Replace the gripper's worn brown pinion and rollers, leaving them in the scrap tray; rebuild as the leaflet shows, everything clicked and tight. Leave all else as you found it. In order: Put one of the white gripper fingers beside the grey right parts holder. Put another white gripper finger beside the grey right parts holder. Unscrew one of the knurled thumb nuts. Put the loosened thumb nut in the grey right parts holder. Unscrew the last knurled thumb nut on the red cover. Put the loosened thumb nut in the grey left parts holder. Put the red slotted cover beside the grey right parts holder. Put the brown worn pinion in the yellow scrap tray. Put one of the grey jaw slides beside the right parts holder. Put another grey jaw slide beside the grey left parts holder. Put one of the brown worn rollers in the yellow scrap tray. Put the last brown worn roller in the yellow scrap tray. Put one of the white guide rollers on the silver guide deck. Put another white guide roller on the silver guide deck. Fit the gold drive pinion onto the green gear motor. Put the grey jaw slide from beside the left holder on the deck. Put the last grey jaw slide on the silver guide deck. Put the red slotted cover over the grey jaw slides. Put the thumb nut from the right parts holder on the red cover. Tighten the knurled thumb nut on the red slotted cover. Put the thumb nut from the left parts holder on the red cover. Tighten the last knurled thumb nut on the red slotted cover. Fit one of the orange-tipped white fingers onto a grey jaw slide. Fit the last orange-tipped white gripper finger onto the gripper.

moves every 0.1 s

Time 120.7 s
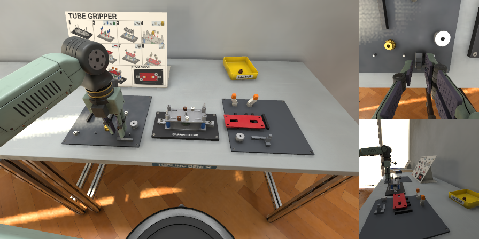C548 R449598338500600500600500495021e412550256

R512468505500492500500
R530471511500482500500
R544476517500474500500
R550480519500470500500
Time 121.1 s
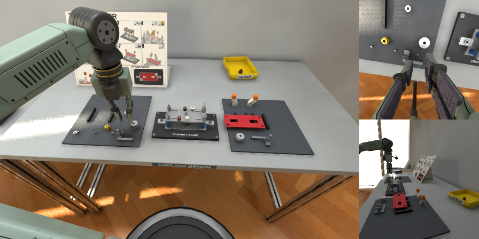C548 R457587341500600500599500512022e417540264

R551483519500468500500e518481540
R553484520500467500500e517493547
R552490520500468500500e518499547
R554496520500467500500e521501547
